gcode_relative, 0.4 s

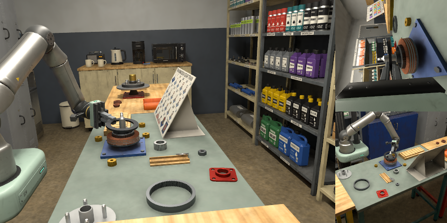R 358 343 930, 71 -70 -12, -8 9 -99, 7. Base. Camera 474 -727 1247, 10 96 -26, 99 -11 -3

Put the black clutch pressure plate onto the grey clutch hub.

G91 G1 X0.0 Y-0.3 Z-24.9 A0.0 B0.0 C0.0 S0.4
